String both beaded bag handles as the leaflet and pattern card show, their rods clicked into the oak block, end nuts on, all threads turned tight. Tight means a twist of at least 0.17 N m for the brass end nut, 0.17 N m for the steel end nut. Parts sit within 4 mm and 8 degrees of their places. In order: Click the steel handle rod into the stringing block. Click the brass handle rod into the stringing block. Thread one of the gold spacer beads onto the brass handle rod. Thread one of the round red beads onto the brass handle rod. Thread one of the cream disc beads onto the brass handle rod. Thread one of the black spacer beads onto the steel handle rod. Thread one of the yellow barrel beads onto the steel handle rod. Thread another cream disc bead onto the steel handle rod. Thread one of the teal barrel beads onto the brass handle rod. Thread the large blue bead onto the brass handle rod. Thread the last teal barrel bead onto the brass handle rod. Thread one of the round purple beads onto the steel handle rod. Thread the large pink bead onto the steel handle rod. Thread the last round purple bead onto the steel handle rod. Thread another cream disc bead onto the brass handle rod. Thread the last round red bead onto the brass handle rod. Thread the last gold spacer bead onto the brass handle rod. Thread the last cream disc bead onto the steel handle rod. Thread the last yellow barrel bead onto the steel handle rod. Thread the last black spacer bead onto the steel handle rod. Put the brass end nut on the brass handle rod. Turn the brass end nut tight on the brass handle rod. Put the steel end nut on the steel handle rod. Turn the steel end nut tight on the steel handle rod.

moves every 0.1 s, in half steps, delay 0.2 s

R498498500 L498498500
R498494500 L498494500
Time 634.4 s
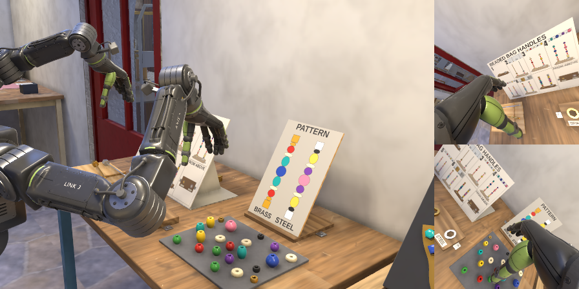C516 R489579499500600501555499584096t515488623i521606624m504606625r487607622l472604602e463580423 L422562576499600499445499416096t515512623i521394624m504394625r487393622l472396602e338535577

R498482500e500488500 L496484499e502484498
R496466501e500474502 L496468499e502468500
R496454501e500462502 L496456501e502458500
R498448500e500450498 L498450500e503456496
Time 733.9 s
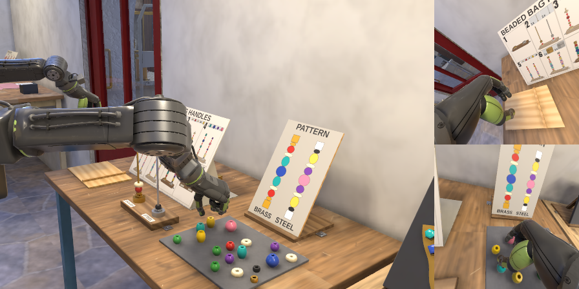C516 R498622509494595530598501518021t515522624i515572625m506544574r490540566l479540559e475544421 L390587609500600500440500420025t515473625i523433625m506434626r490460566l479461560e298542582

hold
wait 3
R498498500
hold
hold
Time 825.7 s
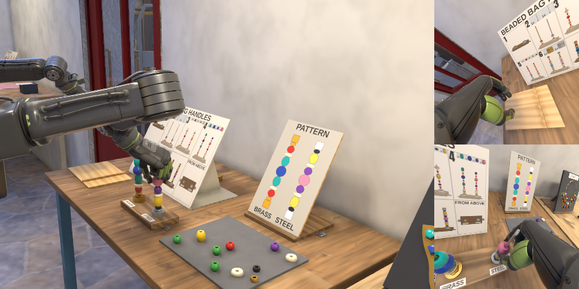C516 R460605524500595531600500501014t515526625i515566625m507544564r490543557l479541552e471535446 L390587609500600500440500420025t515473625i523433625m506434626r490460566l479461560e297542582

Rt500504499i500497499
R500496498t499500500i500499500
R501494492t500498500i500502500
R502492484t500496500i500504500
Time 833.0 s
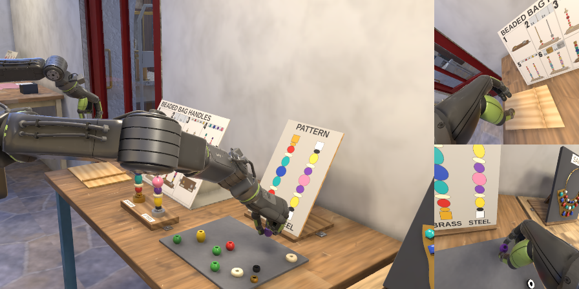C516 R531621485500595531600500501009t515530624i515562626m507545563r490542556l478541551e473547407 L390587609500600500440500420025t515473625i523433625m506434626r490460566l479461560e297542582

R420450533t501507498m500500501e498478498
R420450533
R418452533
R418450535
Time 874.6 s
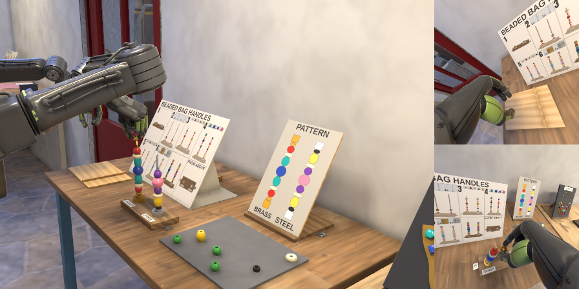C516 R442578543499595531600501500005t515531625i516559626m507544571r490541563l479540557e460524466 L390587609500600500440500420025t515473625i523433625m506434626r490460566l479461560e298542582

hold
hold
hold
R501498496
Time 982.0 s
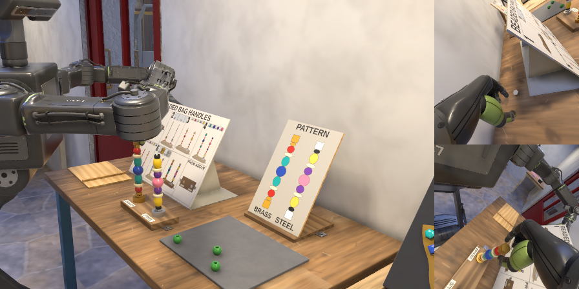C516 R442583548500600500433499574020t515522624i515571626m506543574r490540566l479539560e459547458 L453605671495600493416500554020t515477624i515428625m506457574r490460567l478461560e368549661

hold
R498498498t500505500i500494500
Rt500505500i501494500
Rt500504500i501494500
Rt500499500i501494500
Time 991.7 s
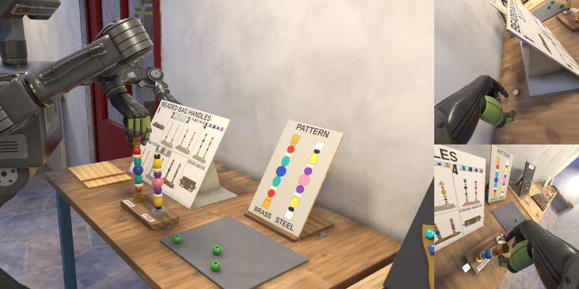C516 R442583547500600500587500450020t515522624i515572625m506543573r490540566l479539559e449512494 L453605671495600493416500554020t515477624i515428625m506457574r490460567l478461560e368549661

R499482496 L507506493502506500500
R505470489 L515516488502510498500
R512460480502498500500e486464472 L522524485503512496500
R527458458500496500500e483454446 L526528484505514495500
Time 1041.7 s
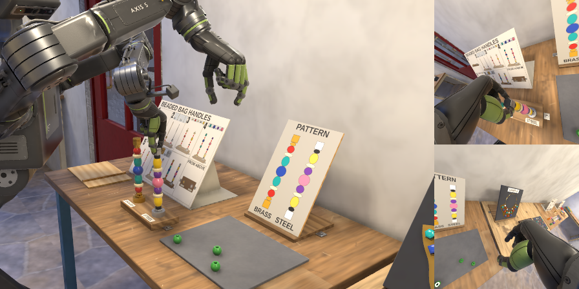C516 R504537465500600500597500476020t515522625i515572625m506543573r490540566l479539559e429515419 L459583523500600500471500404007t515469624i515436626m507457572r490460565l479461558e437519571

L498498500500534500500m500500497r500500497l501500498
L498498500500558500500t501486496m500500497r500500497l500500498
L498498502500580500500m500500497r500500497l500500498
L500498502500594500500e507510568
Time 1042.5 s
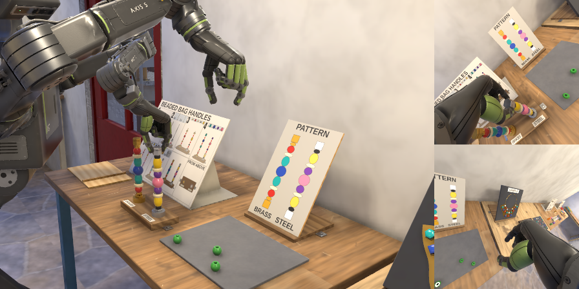C516 R504537465500600500597500476020t515522625i515572625m506543573r490540566l479539559e429515420 L459583523500600500407500462007t514469624i515437625m507456565r490459558l478459553e438519587

L500498500500600500500e484526591
L500498500500598500500
L500498500500592500500t503485495r499498499
L500498500498588500500
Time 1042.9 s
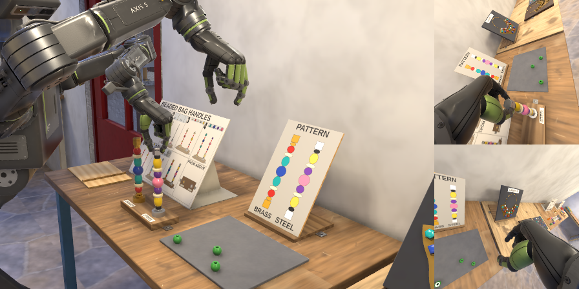C516 R504537465500600500597500476020t515522625i515572625m506543573r490540566l479539559e429515419 L459583523500600501407500537008t515470624i515438625m507456563r490458556l478458551e436523607

L500498500498586500500
L498496498500582500500
L498496498500580500500
L498498498498582502500t499484495i502512496
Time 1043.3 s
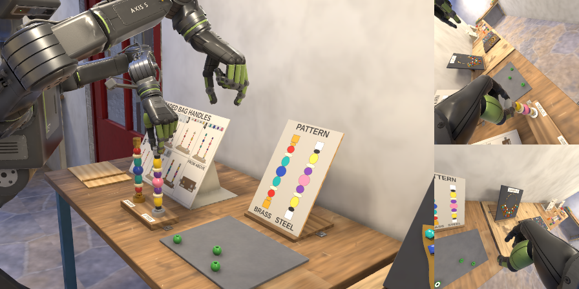C516 R504537465500600500597500476020t515522625i515572625m506543573r490540566l479539559e429515419 L459583523501600501457500590008t517470624i515439625m507455563r490457556l478458550e433533619

L498498498500584502500
L498498500500592502500
L496498501500598502500
L496498499502600502500
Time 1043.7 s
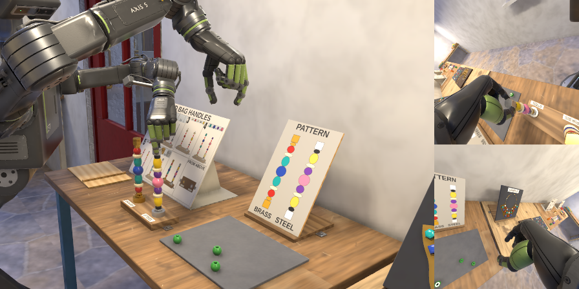C516 R504537465500600500597500475020t515522625i515572625m506543573r490540566l479539559e429515419 L459583523501600500511499599008t518470624i515439625m507455563r490457556l478458550e435541617

L496498499502600502500
Re502500502 L496496501503600504500e521496402
L496496501502596502500e517480403
L494496501502582502500t497485496i502514496e506464425
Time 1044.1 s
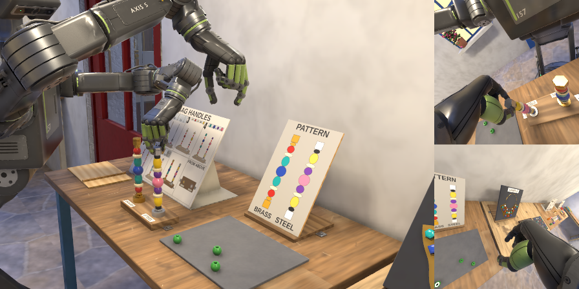C516 R504537465500600500597500475020t515522625i515572625m506543573r490540566l479539559e429515419 L459583523501600499576500565008t518470624i515438625m507455563r490457556l478458550e441548601

L494496501502560502500e502458441
L496496501502530502500
L496496501502508500500
hold
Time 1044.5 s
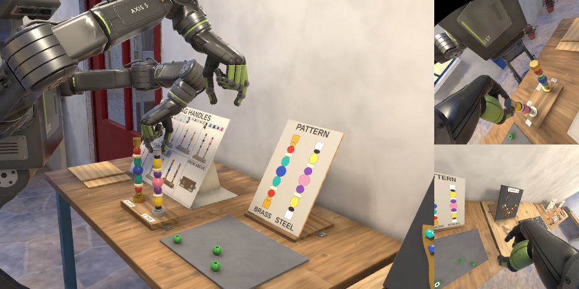C516 R504537465500600500597500476020t515522625i515572625m506543573r490540566l479539559e429515419 L459583523500600499599500517008t517469624i515437626m507455563r490457556l478458550e443542586

hold
Lt499491497i502510497e499488494
L496496501500496502500t500498499i501502499
L496496501500474500500t500501500i500498500
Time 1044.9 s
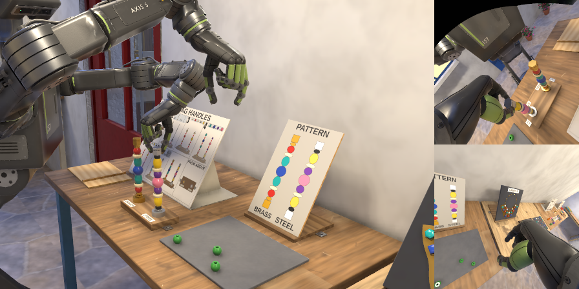C516 R504537465500600500597500476020t515522625i515572625m506543573r490540566l479539559e429515419 L459583523500600500599500516008t516469624i515437626m507455563r490457556l478458550e443541585

L496496501500450500500t500503500i499496500e496496545
L498496500498426500500t499506500i499493500m500500501r500501501l500500501
L498496502498408500500t499508500i499493500m500500504r500502504l500502504e485492585
L499498504498400500500t499506500i500495500m500500506r500501503l501503504
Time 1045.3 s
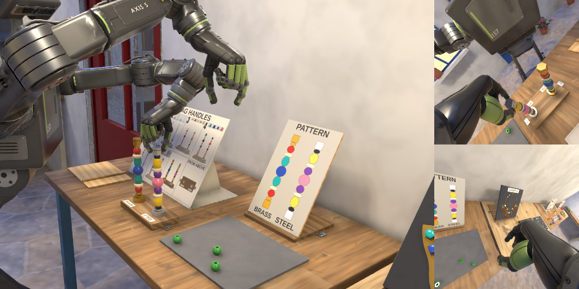C516 R504537465500600500597500476020t515522625i515572625m506543573r490540566l479539559e429515419 L459583523500600500591500541013t516473625i515434626m507455563r490457556l478458550e443539590

L498498502498398500500t499502500i500498500m499500506r500501506l501501503e473476582
L498498500498398500500m499500506l500500502
L500498500498402498500t500499500m500500502r500500504l500500502
L498498502498410498500i500501500m500500502r500500502e464430535
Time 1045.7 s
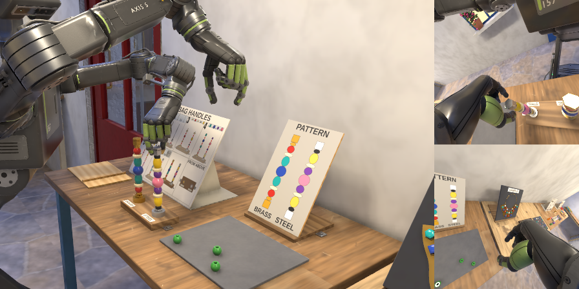C516 R504537465500600500597500476020t515522625i515572625m506543573r490540566l479539559e429515419 L459583523500600501538499593022t515479625i515428626m506456570r490459561l478460555e438536608

L498496502496420501500m500500502r500500502l501500502
L498496502498428500500
L498498502498432500500m500500502r500500502l500500502e466406472
L498498502498434498500r500501501l500500502
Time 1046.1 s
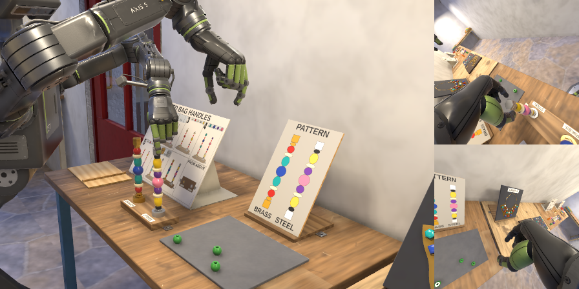C516 R504537465500600500597500476020t515522625i515572625m506543573r490540566l479539559e429515419 L459583523500600500473500596021t515478625i515428626m506456573r490459564l478460557e431521617

L496498503500436500500e473428451
L496500501500434500500e496474466
L498500502498430500500l501501501e517512478
L500498502498422500500e519506463
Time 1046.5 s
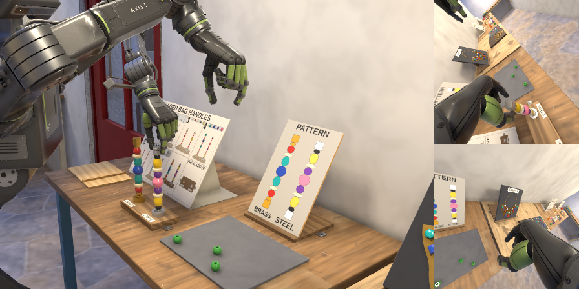C516 R504537465500600500597500476020t515522625i515572625m506543573r490540566l479539559e429515419 L459583523500600501430499572021t515478625i515428626m506456574r490460566l478460559e424503609

L500496502498412500500
L496498501500402500500
L496498499500400500500e502478397
L496498499500398500500e516508409
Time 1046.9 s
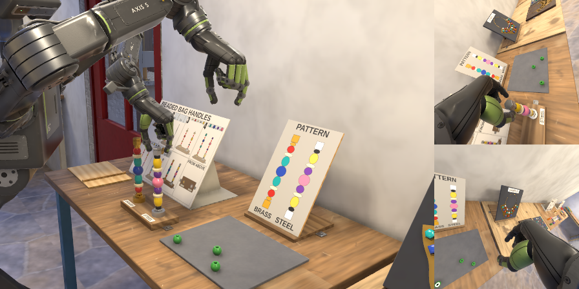C516 R504537465500600500597500476020t515522625i515572625m506543573r490540566l479539559e429515420 L460583523500600499402500517021t515478625i515428626m506456574r490460566l479461560e426502600

L496500503500398500500e542556434
L497502504498400502500e556592450
L497500504498398502500e550596449
L494500503500404502500
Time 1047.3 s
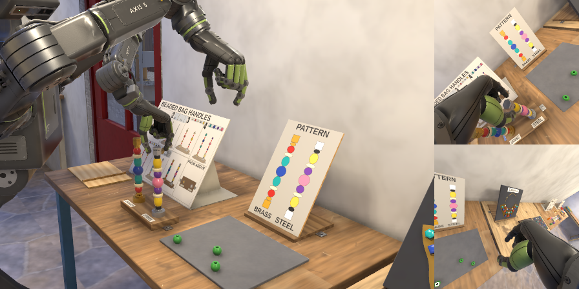C516 R504537465500600500597500476020t515522625i515572625m506543573r490540566l479539559e429515420 L460583523501600499423500437021t515478625i515428626m506456574r490460566l479461560e434510580

L492500501500420502500
L492500501500444502500
L494500501500472502500
hold
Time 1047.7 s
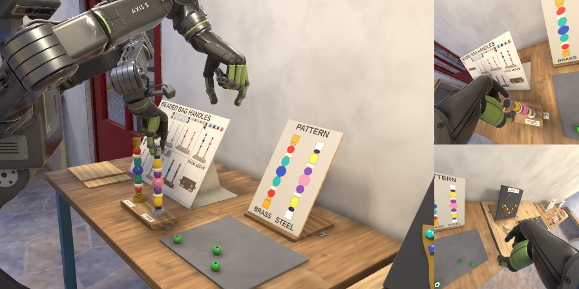C516 R504537465500600500597500475020t515522625i515572625m506543573r490540566l479539559e429515419 L459583523500600500468500405021t515478625i515428626m506456574r490460566l479461560e438519572

L498498502500500500500
L498498502
Lt500495500i500506500
hold
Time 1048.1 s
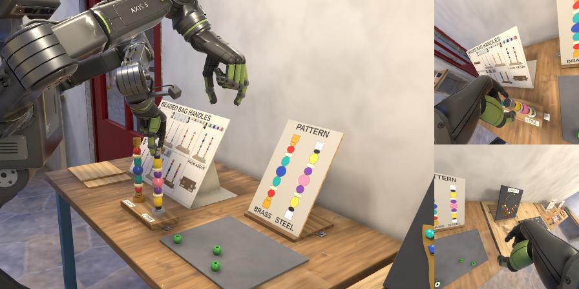C516 R504537465500600500597500476020t515522625i515572625m506543573r490540566l479539559e429515420 L459583523500600500475500403021t515478625i515428626m506456574r490460566l479461560e438520571

Lt500495500i500507500
Lt500495500i501507500
Lt500495500i500502500
Lt500496500i500501499
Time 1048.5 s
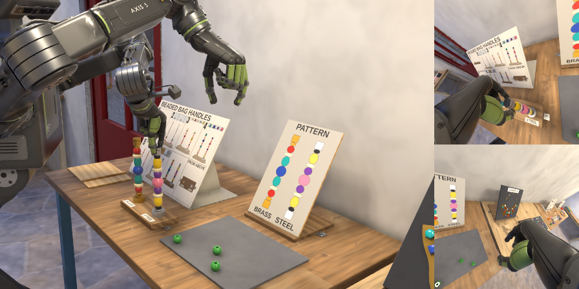C516 R504537465500600500597500476020t515522625i515572625m506543573r490540566l479539559e429515419 L459583523500600500475500403013t515473625i515434626m506456574r490460566l479461560e438520570

hold
Lt500493498i502513497m500500499l500500499
Lt501484494i503522493m500500497r500500497l500500497
Lt502476490i505530488l501500497
L498498500500510500500i505528489m500500497r500500497
L498498500500534500500m500500497r500500497l501499497
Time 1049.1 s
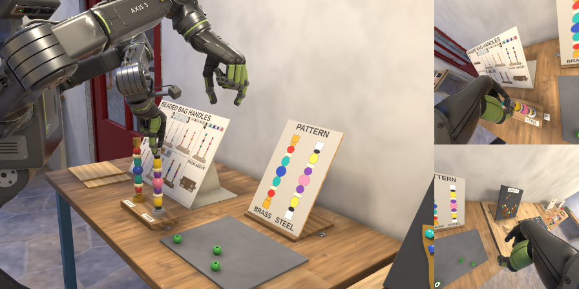C516 R504537465500600500597500476020t515522625i515572625m506543573r490540566l479539559e429515419 L459583523500600500475500403007t515468624i515437626m506456572r490460564l479461558e438520571

L498498500500558500500m500500497
L498498502500580500500t503477491m500500497r500500497l500500498
L500498502500596500500m500500497r500499497l500500498e505502566
L500498500500600500500
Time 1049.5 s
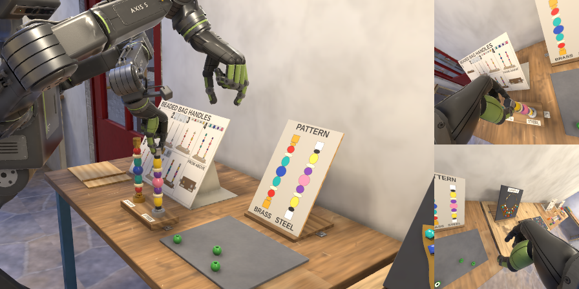C516 R504537465500600500597500476020t515522625i515572625m506543573r490540566l479539559e429515419 L459583523500600501453500412006t515468624i516437626m506456569r490460561l479460555e438519574

L500498500498600500500t504476491m500500497r500499498l500499498
L500498500500600500500
L500498498500600500500i503525490m500500497r500499498
L500498498500600500500m500499498l500499499
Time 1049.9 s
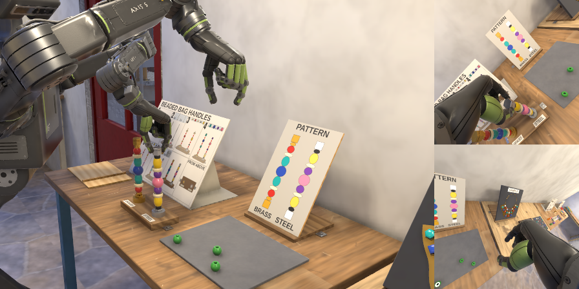C516 R504537465500600500597500476020t515522625i515572625m506543573r490540566l479539559e429515419 L459583523500600500403500477007t515469624i516439626m507456565r490459558l479460553e437520595

L498498498498600500500e481530587
L498496498498596500500t509474490i496522489r499499499l500499499
L497496496500590500500t512474490i494522489
L500496498500586500500
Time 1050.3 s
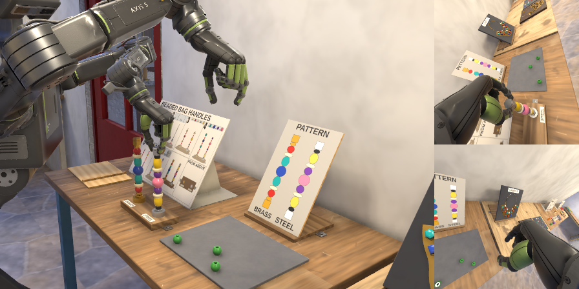C516 R504537465500600500597500476020t515522625i515572625m506543573r490540566l479539559e429515419 L459583523500600501414499550005t510469624i525442625m507455563r490458556l478459551e434526614

L500496502498582500500t510473490i502522491r500499500
L498498500498580500500
L496498499500580500500t505473490i499523490e515558490
L494498497500582500500i497524489
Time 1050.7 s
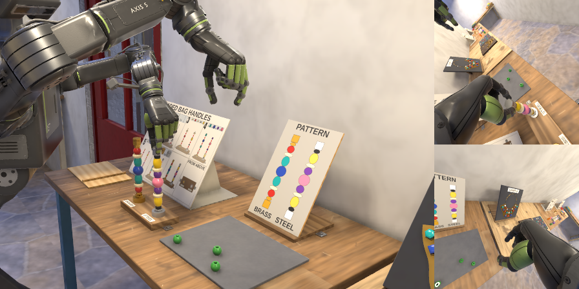C516 R504537465500600500597500475020t515522625i515572625m506543573r490540566l479539559e429515419 L460583523500600501455500589008t518471624i521440626m507455563r490458556l478458551e433533619

L494498499502590500500
L496498501502598502500t502473489i504521491
L496498501502602502500t498473490
Re502498502 L494498503502602500500e527508412
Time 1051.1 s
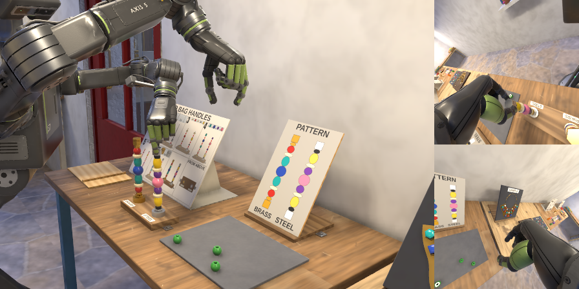C516 R504537465500600500597500475020t515522625i515572625m506543573r490540566l479539559e429515419 L459583523501600500517500599007t523470624i515440625m507455563r490457556l478458551e437544614

L494498503502602500500t496475491i504523491
L494498503502598502500e516486405
L494498503502582502500t495476491i505525490e508464422
L494496503504562499500e501454443
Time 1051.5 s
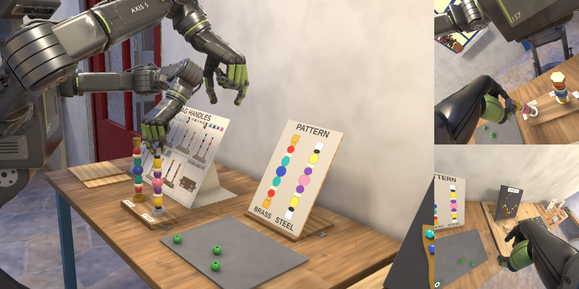C516 R504537465500600500597500476020t515522625i515572625m506543573r490540566l479539559e429515419 L459583523501600499581500559006t524468624i515438626m507455563r490457556l478458551e443548597

L497496504504534497500
L496498503502512500500t495476491
L496498503502502500500
hold
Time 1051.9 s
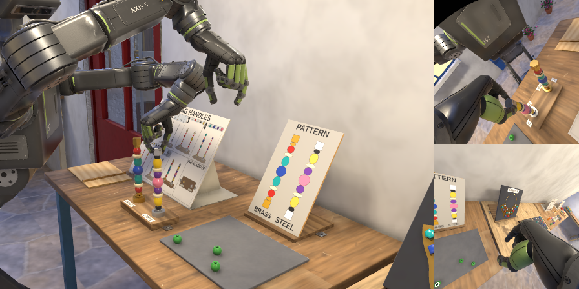C516 R504537465500600500597500476020t515522625i515572625m506543573r490540566l479539559e429515419 L459583523500600499599500516007t522469624i515439626m507455563r490457556l478458551e444541585

L496496503t496482494i503518493
Lt500495499i501505499e499488496
L498494502500494500500t501501500i500499500
L498496500500470500500t501503500i499497500
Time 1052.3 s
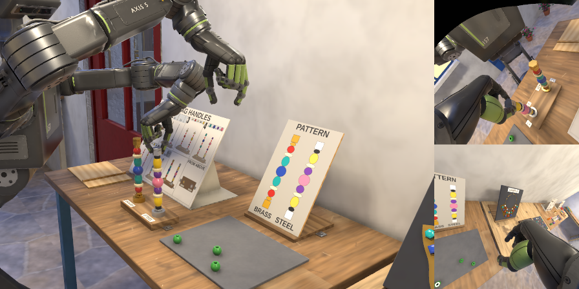C516 R504537465500600500597500476020t515522625i515572625m506543573r490540566l479539559e429515419 L459583523500600500599500516007t520469624i515439626m507455563r490457556l478458551e444541585

L498498500500444500500t500505499i499495499m500500501e494496549
L498498502498418498500t497509499i500490499m500499504r500502504l500501501
L499498504498400498500t495507500i500493500m500501507r500501504l501502505e482494595
L499498504498396500500t495503500m500502508r500502507l501501504
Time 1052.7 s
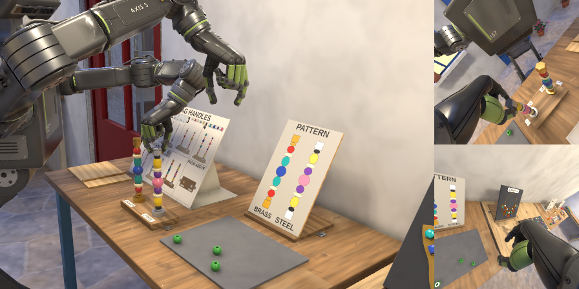C516 R504537465500600500597500475020t515522625i515572625m506543573r490540566l479539559e429515419 L459583523500600500593500537013t521473624i515435626m507455563r490457556l478458551e443539590

L500498502498394500500m500502507l500501502e469468583
L500498500498396500500t498498500i500501500m500500502r500501505l500501504
L498496500496402499500m500500502r500500502e462436549
L498498500496414499500r500500502l501500504
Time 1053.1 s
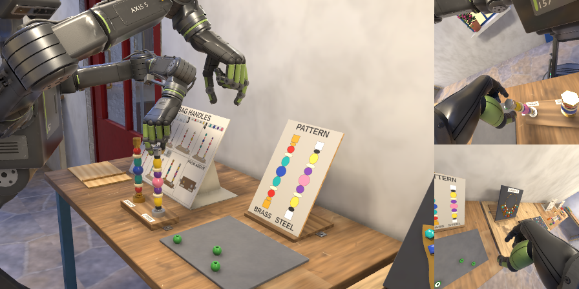C516 R504537465500600500597500476020t515522625i515572625m506543573r490540566l479539559e429515419 L459583523500600501540499592022t516479624i515428626m507457572r490460563l478460555e438535610

L498498502498426500500
L498498502498432500500e468410484
L498498500498432498500
L498496502498434500500
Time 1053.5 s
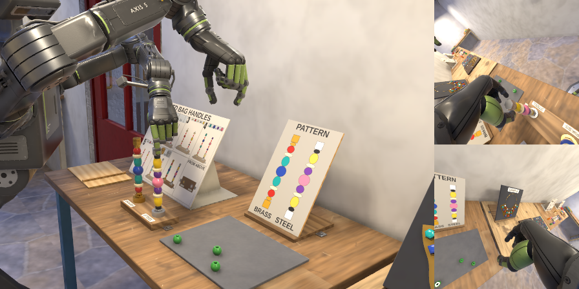C516 R504537465500600500597500475020t515522625i515572625m506543573r490540566l479539559e429515419 L459583523500600500475500597020t515477624i515428626m507457574r490460566l479461559e430520616

L496498503500438500500e480446458
L496498503500436500500e500484472
L498498502498436500500
L500498502498448500500
